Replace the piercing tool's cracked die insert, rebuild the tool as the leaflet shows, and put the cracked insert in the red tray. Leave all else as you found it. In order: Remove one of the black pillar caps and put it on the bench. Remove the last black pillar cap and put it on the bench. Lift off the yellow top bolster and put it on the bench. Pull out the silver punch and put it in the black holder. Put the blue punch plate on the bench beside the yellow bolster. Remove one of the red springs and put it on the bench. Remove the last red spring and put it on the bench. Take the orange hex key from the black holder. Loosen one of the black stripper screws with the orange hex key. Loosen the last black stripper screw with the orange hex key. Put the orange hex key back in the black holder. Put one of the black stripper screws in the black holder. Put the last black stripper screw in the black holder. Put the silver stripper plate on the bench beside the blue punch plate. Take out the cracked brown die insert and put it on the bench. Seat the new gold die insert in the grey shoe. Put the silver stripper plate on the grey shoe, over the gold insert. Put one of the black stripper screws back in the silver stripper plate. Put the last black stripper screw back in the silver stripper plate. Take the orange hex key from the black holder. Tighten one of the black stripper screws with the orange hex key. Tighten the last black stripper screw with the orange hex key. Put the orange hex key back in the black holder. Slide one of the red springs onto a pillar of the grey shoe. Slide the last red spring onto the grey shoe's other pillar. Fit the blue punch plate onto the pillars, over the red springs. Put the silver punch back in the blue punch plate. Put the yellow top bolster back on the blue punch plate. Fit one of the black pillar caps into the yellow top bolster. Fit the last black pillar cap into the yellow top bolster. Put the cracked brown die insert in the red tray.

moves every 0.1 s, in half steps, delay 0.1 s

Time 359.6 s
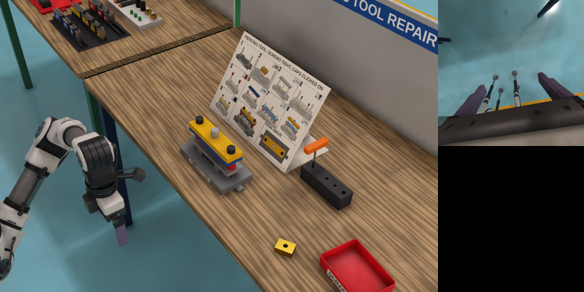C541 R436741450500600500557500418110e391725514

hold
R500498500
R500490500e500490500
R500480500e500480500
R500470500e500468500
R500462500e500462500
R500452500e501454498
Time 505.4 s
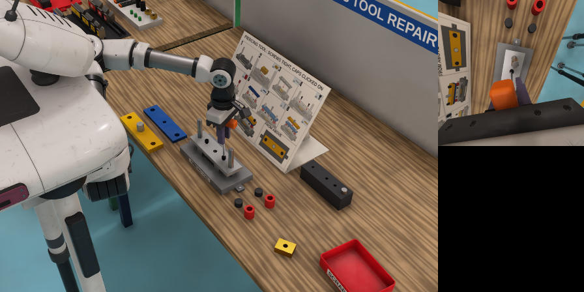C541 R503751541502600500448501415021e413684550

R504448498500504500500
R509432494500510500500
R529428483500526500500e531494504
R549440471500544500500e561524520
R577466463499564502500e591534526
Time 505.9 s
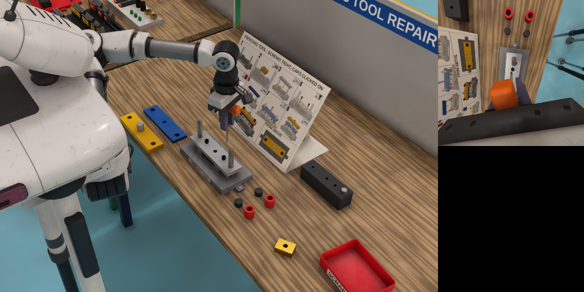C541 R508735538502600500434501425021e419682550

R593490460502580501500e610530520
R604510462502588501500
R606524469502590501500
R607536479500590500500e610528495
R607542489501590498500e603526488
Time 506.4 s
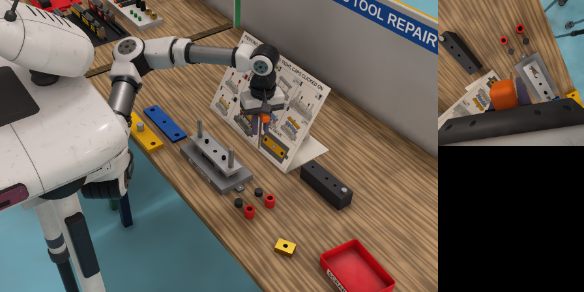C541 R534738530500600499400500491021e448689552

R605544499499590497500
R605542506499588497500
R602542514499584497500
R597540521501580498500
R582534522501568498500
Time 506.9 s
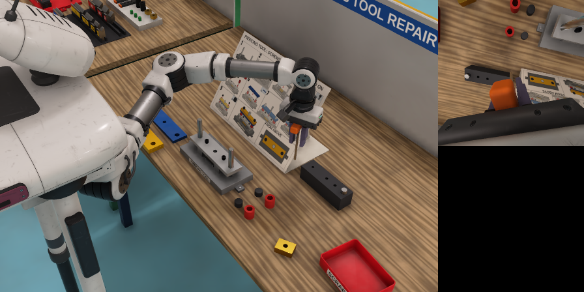C541 R560749532499600498422500562021e473698547

R566526521501554498500
R544518518501536498500
R527510514501522498500
R513504509
hold
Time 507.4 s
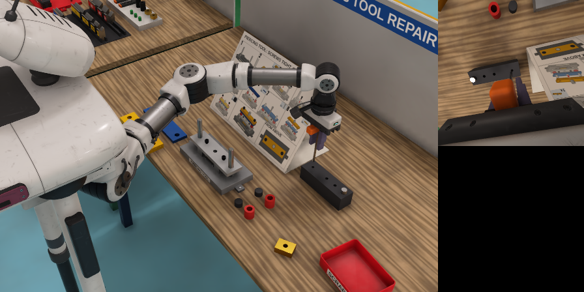C541 R571753535499600499444500583021e482702542

R499500502
hold
hold
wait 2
R500510500
R499520502
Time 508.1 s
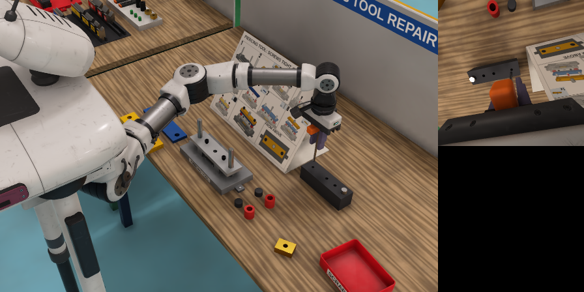C541 R571753535499600499444500583021e482702542

R498532503
R499534504
R499530502
R500522500
hold
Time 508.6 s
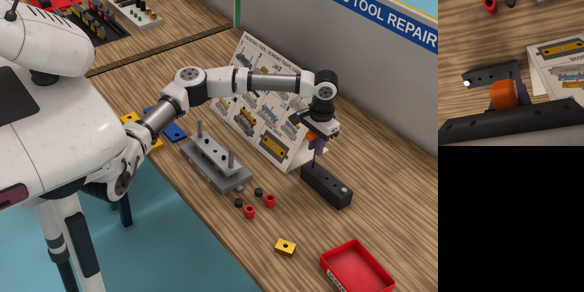C541 R570760536499600499444500583021e482705543

hold
hold
R500512500
R500528500
R500546500
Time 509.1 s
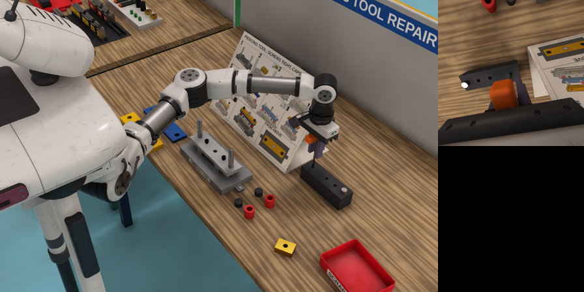C541 R571764536499600499444500583021e482707543

R500550500
R500542500499500497500
R500526500
R499512502
hold
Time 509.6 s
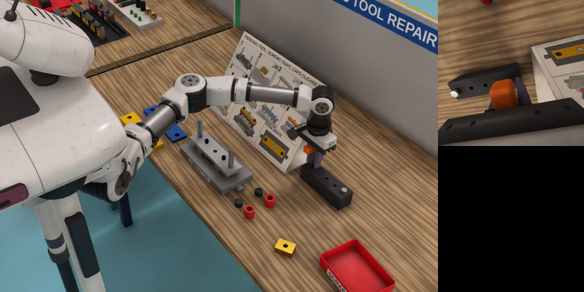C541 R570772536501600499444501583021e481711544

hold
R500506500
hold
hold
R500500500
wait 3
R500502500500500500514
hold
hold
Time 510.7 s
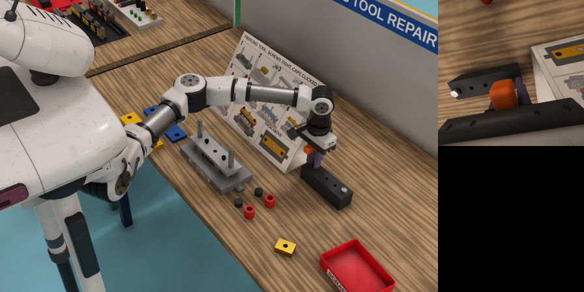C541 R570772536500600499444501583021e481711544

hold
hold
hold
R500498500
R500488500
R500472500
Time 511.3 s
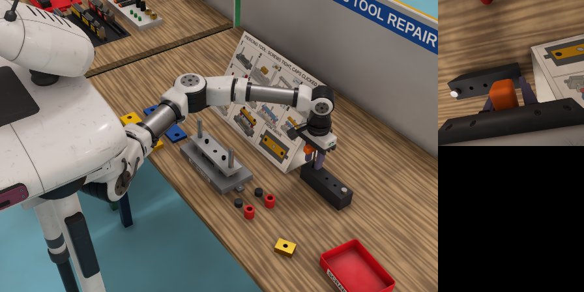C541 R570772536500600499444501583035e481711544

R500448500
R500430500
R500422500
R498422499
R497422501499502502500
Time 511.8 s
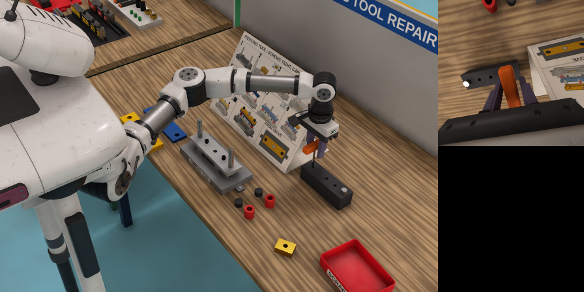C541 R570757536500600499444501583035e481702543

R487426501499512502500
R467438502500530500500
R441452505501550498500
R414474509501572498500
R396492511502588501500
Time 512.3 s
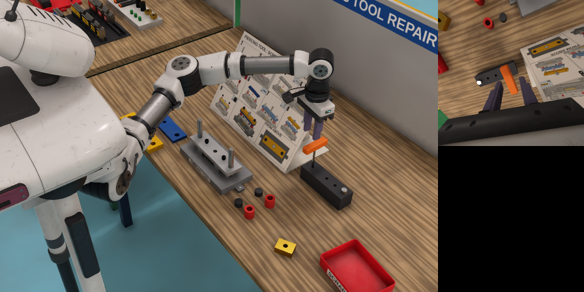C541 R562741536500600499466501594035e471695547

R386506511502598501500
R382510509500600500500
R381514511500602500500e386516531
R382520509500602500500e383508522
R384528510499600502500e386514514
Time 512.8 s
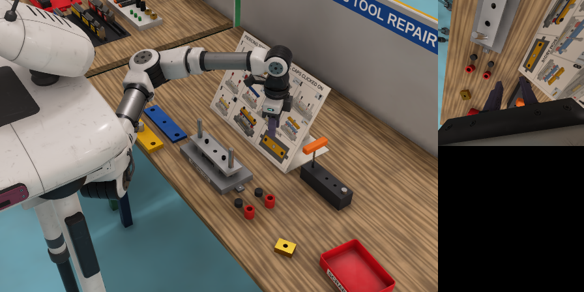C541 R533742539501600500549499587035e443698556

R388538511499596502500
R396554511501588503500
R409570508502576501500
R432584504500558500500
R456586504499538502500
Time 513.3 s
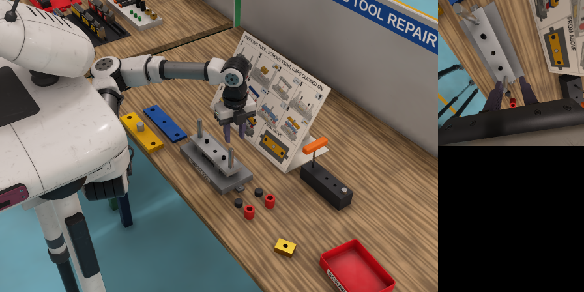C541 R507755541501600501596499529035e418710556

R479574502499520502500
R492556502
R498536499
R500522500
R500510500
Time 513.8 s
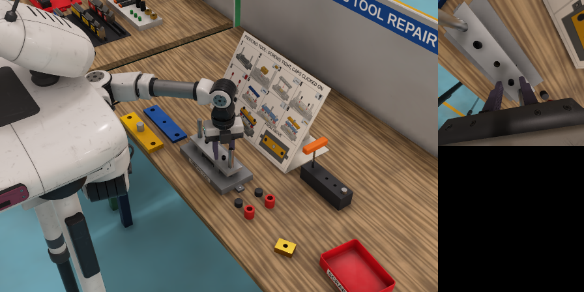C541 R503770541501600500599499516035e414716556

hold
hold
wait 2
R500500500500500500465
hold
hold
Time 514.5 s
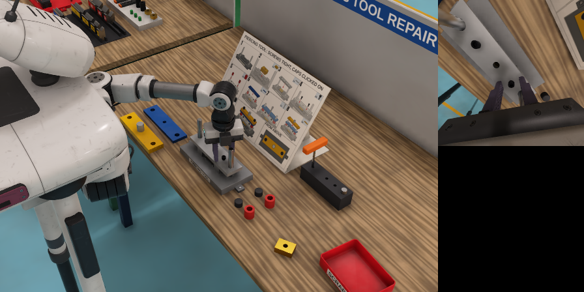C541 R503771541501600500599499516034e414717556

hold
hold
hold
R500500500500490500500
R500500500500462500500
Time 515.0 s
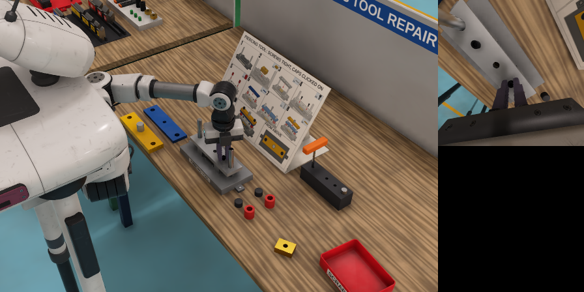C541 R503771541501600500599499517012e414717556

R502500501500434500500
R502500501500414500500e504500501
R500500500500406500500
R500500500500402500500
R500500500500406500500
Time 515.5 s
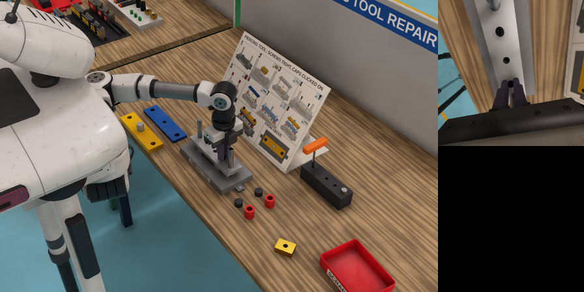C541 R503771541500600500568500573012e415716556

R500500500500414500500
R500500500500432500500
R502500501500462500500
hold
hold
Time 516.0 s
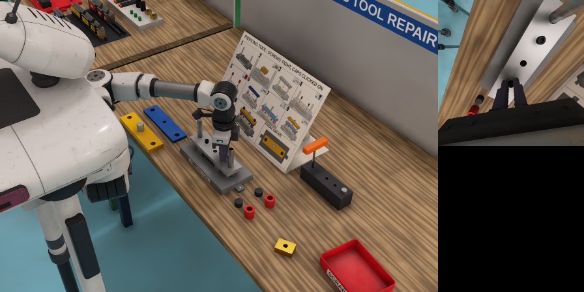C541 R503771541500600500519500598012e415715556

R500488500
R500474500
R500450500
R501430498
R506414495500502500500
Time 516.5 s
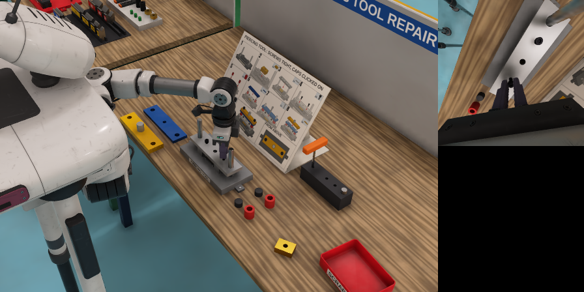C541 R503766541500600500518500598012e415712556

R513414487500504500500
R534432472500512500500
R557456456500518500500
R579484445500524500500
R590502443500528500500
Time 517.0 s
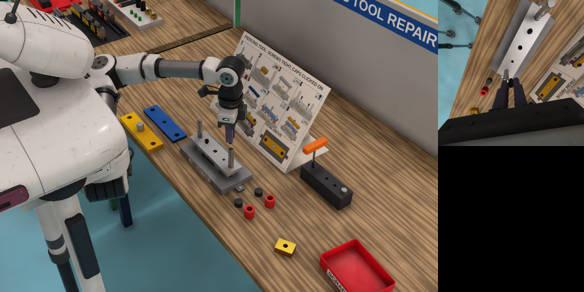C541 R512747535500600501528499596012e428701556

R595518446500528500500
R597526450498528499500
R598532456498528499500
R599534461500528500500
R600534467501528498500
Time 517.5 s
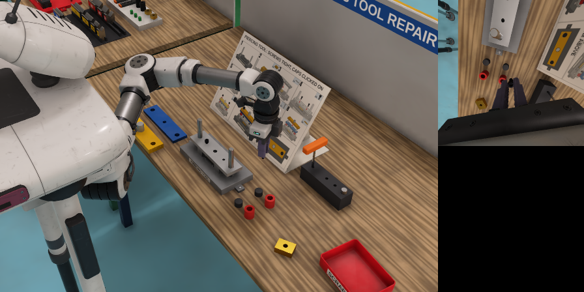C541 R533752523500600500548501587012e451703555

R602534471499528497500
R604534479499528497500
R606532483501528498500
R606532490501528498500
R604532494501528498500
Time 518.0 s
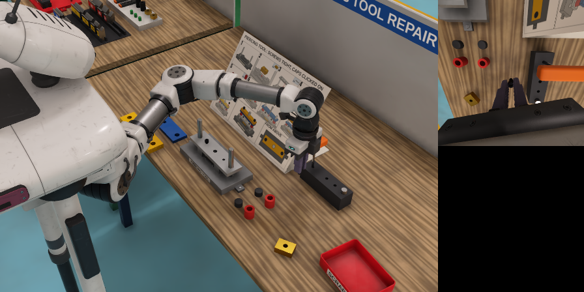C541 R560760516500600500568501573012e476707546

R595530500499524497500
R581524502499520497500
R557516505501514498500
R535510505501510498500
R517506504
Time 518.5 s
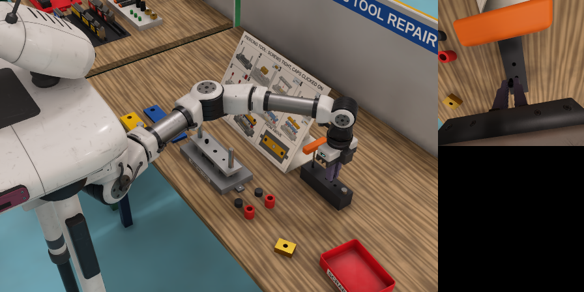C541 R582767516500600500582500557012e495711533

hold
R501500503
hold
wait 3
R500510500
R503520499
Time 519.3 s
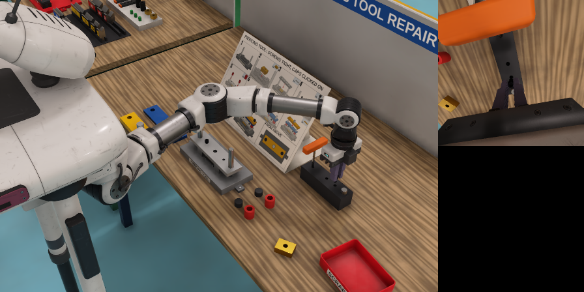C541 R584767516500600500583500556012e495711532

R503526499
R502522501
R500512500
R500504500
hold
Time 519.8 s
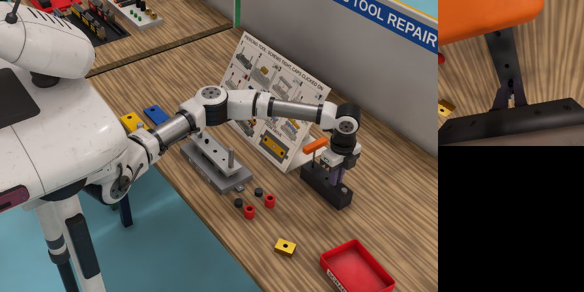C541 R584772516500600500583500556012e496713532

hold
R500508500
R500514500
R500518500
R500514500
R500508500
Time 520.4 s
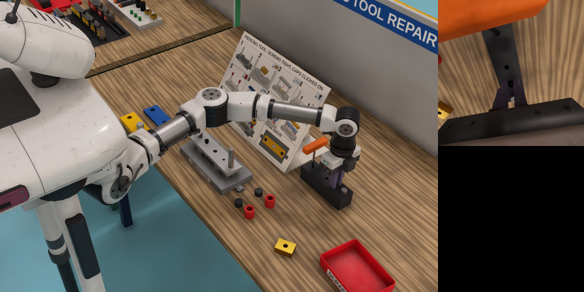C541 R584775516500600500583500556012e496715532

hold
R500506500
hold
hold
R500500500
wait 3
R500500500500500500520
hold
hold
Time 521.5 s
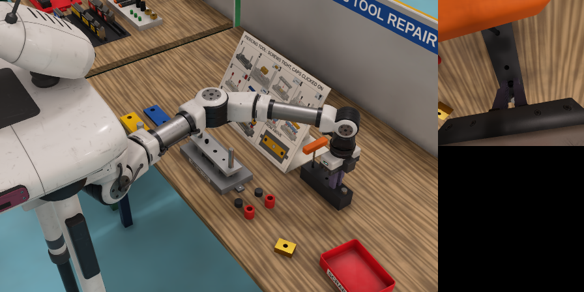C541 R584775516500600500583500556012e496715532

hold
hold
hold
R500498500
R500490500
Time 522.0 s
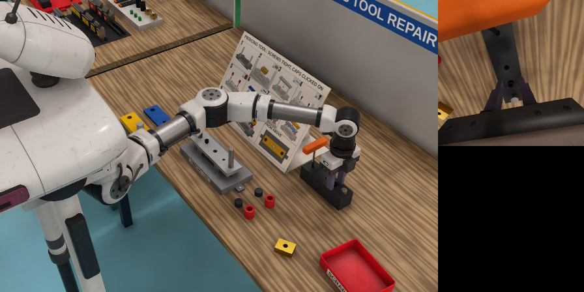C541 R584775516500600500583500556032e496715532

R499472502
R496444502
R487422505500502500500
R469408513500504500500
R449412525500506500500
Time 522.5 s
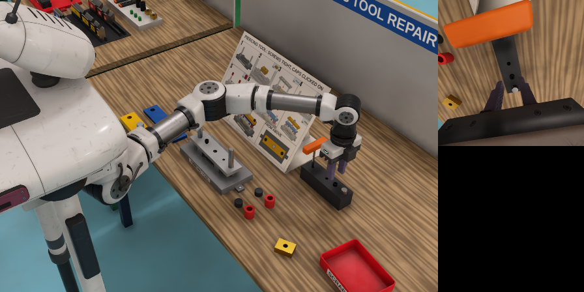C541 R581760518501600500583500555032e493707534

R427428535500510500500
R413448542500512500500
R403466545499514502500
R399480547499514502500
R398492549499514502500
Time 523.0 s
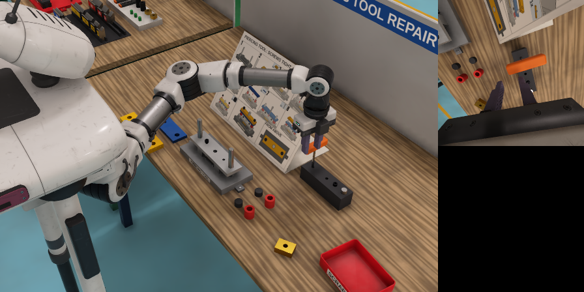C541 R560747528501600500589499546032e472701547

R397502551501512503500
R396508550501512503500
R397514548500514500500
R397516548500514500500
R397518551499514502500e395524518
